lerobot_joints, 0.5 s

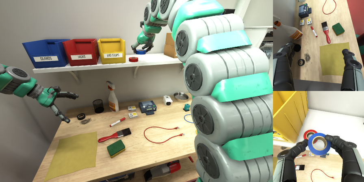R joints 1 5 -4 10 13 24 76, 714 -104 535, 75 15 -64, 29 -95 12, 48, tips 0 -34 146, 12 24 145, -12 37 147. L joints 11 2 18 21 2 28 -21, 524 285 283, 27 -55 -79, -95 -4 -30, 126, tips 0 75 145, 12 -74 147, -12 -74 147. Camera 40 -9 637, 87 -9 -49, -10 -99 0
{"right_j1.pos": 1.2, "right_j2.pos": 5.4, "right_j3.pos": -3.9, "right_j4.pos": 10.1, "right_j5.pos": 13.4, "right_j6.pos": 24.2, "right_j7.pos": 75.9, "right_grip.pos": 38, "right_thumb_x.pos": 0.0, "right_thumb_y.pos": -34.1, "right_thumb_z.pos": 145.5, "right_index_x.pos": 11.5, "right_index_y.pos": 24.4, "right_index_z.pos": 145.2, "right_middle_x.pos": -11.5, "right_middle_y.pos": 37.2, "right_middle_z.pos": 147.0, "left_j1.pos": 11.0, "left_j2.pos": 2.0, "left_j3.pos": 17.9, "left_j4.pos": 20.7, "left_j5.pos": 1.9, "left_j6.pos": 27.8, "left_j7.pos": -20.7, "left_grip.pos": 100, "left_thumb_x.pos": 0.0, "left_thumb_y.pos": 75.1, "left_thumb_z.pos": 145.4, "left_index_x.pos": 11.5, "left_index_y.pos": -74.1, "left_index_z.pos": 146.5, "left_middle_x.pos": -11.5, "left_middle_y.pos": -74.1, "left_middle_z.pos": 146.5}

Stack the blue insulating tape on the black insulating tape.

{"right_j1.pos": -5.4, "right_j2.pos": 0.6, "right_j3.pos": -5.1, "right_j4.pos": 18.3, "right_j5.pos": 20.6, "right_j6.pos": 18.6, "right_j7.pos": 68.0, "right_grip.pos": 26, "right_thumb_x.pos": 0.0, "right_thumb_y.pos": -26.9, "right_thumb_z.pos": 144.4, "right_index_x.pos": 11.5, "right_index_y.pos": 24.0, "right_index_z.pos": 145.1, "right_middle_x.pos": -11.5, "right_middle_y.pos": 24.4, "right_middle_z.pos": 145.0, "left_j1.pos": 11.1, "left_j2.pos": 2.0, "left_j3.pos": 17.9, "left_j4.pos": 20.8, "left_j5.pos": 1.9, "left_j6.pos": 27.7, "left_j7.pos": -20.7, "left_grip.pos": 100, "left_thumb_x.pos": 0.0, "left_thumb_y.pos": 75.1, "left_thumb_z.pos": 145.4, "left_index_x.pos": 11.5, "left_index_y.pos": -74.1, "left_index_z.pos": 146.5, "left_middle_x.pos": -11.5, "left_middle_y.pos": -74.1, "left_middle_z.pos": 146.5}
